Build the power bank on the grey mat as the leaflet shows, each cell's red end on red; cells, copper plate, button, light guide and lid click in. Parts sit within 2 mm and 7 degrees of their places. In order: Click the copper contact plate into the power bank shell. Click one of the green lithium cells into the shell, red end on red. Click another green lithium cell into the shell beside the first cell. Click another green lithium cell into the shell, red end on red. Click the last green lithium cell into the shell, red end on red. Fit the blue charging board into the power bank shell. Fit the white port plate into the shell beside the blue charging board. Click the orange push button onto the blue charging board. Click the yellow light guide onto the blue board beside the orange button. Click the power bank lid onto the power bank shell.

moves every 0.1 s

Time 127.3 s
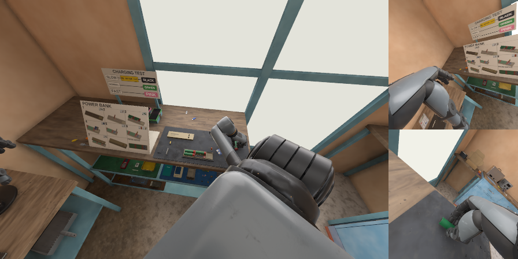C549 R568675369500600500600500490011t517533624i525561625m506560625r487540563e553622282 L383572287500600500569500428096t517513622i529394623m506393625r482393621e383565188 E456549

Rr500500497
Rr500500497
R500499500
R500490500r500501497
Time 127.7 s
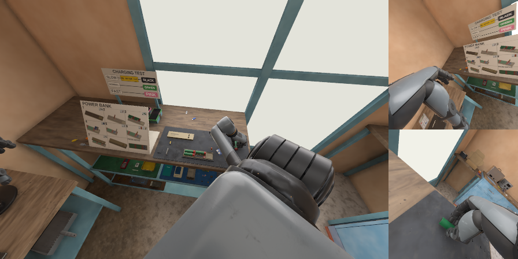C549 R568674369500600499600500490011t517533624i525560624m506560625r487540560e553622282 L383572287500600500569500428096t517513622i529394623m506393625r482393621e382565188 E456549

R499479500500499500500
R491467497501493500500
R481461493502486500500r500501499e511499485
R465473487503475499500e515498474
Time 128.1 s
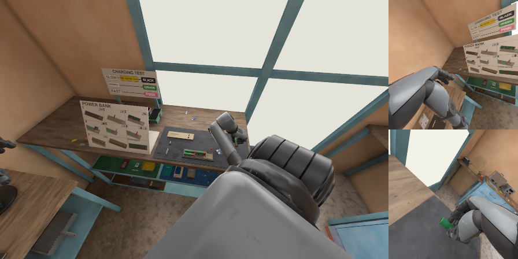C549 R564662367500600501600500501011t517533624i525560624m506560625r487542557e556622278 L383572286500600500569500428096t517513622i529394623m506393625r482393621e382565187 E456549

R453490483504466498500e517496465
R447499481504462498500e519493465
R445501481504460497500e523490471
R445501482504460496500e525487478
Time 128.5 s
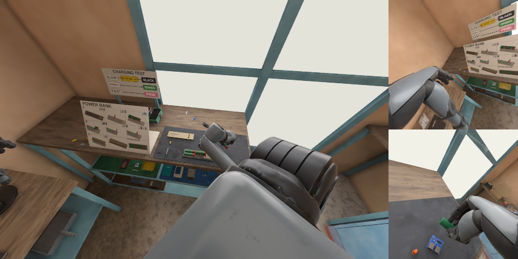C549 R542659360502600508585494553011t517533624i525560624m506560625r487542557e564619264 L383572287500600500569500428096t517513622i529394623m506393625r482393621e383565188 E456549

R446501482504460496500e525486487
R445501481504460496500e525487495
R447503481504462495500e523488503
R453511484503467495500
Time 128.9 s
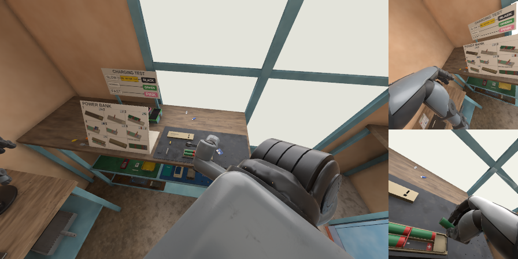C549 R519659352504599516540484590011t517533624i525560624m506560625r487542557e574614262 L383572287500600500569500428096t517513622i529394623m506393625r482393621e382565188 E456549

R463520488502473496500
R479523493501484498500
R492520498500494500500
R498512500500498501500
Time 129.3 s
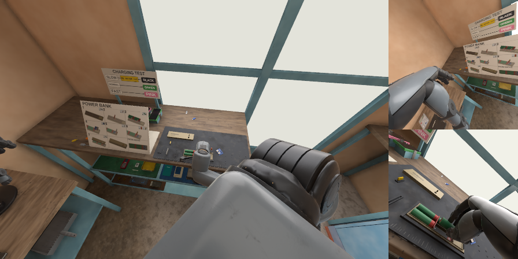C549 R508668349504598518516481597011t517533624i525560624m506560625r487542557e576613264 L383573287500600500569500428096t517513622i529394623m506393625r482393621e383565188 E456549

hold
hold
hold
hold
R501501500500499500500t501516495i500493498m500490495r500501499
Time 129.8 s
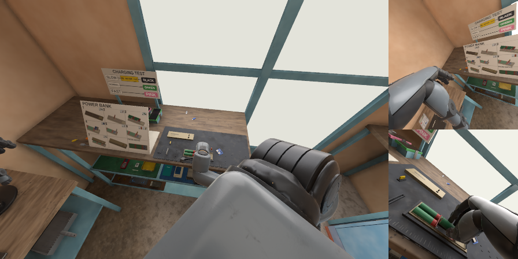C549 R508669349503598519515481597011t517533624i525560624m506560625r487542557e576613264 L383573287500600500569500428096t517513622i529394623m506393625r482393621e383565188 E456549

R502503499500497499500
R503504499500496498500
R502504499500498499500
R500505500
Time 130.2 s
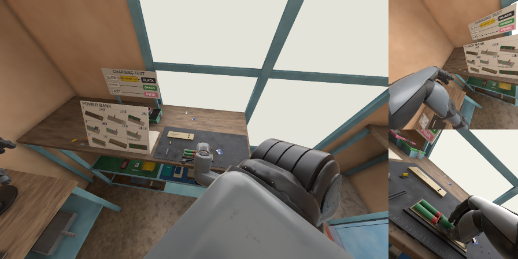C549 R509670349504598519511481598010t517533624i525560624m506559625r486543556e578612265 L383573287500600500569500428096t517513622i529394623m506393625r482393621e382565188 E456549

R499505500
R499503500
R498502500
R498502500
